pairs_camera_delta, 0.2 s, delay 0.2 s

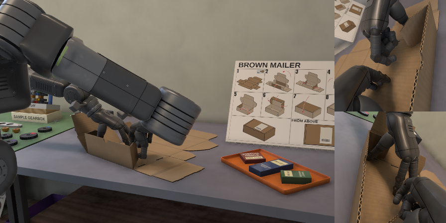R -96 134 1251, -12 94 31, -39 -33 86, 29, tips 15 17 107, 16 77 108, 6 44 74, -10 40 66, -21 39 59. L -174 125 1329, 7 97 22, -99 5 11, 96, tips 15 14 122, 21 -104 125, 4 -109 124, -13 -107 122, -28 -104 102. Base. Camera 427, -4 -97 -22

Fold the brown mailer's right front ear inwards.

R: position x=-36 y=+6 z=-1 rotation rx=+0.0 ry=-14.2 rz=-1.8 thumb thumb_x=+0 thumb_y=+0 thumb_z=+0 index index_x=+0 index_y=+0 index_z=-1 middle middle_x=+0 middle_y=+0 middle_z=+0 ring ring_x=+0 ring_y=+0 ring_z=+0 little little_x=+0 little_y=+0 little_z=+1 | L: position x=-3 y=+9 z=+3 rotation rx=-0.2 ry=-0.2 rz=+0.6 grip=-5 thumb thumb_x=+0 thumb_y=-4 thumb_z=+1 index index_x=+0 index_y=-1 index_z=+0 middle middle_x=+0 middle_y=+4 middle_z=+1 ring ring_x=+0 ring_y=+0 ring_z=+0 little little_x=+0 little_y=+0 little_z=+0 | base forward=+0 left=+0 turn_left=+0.0
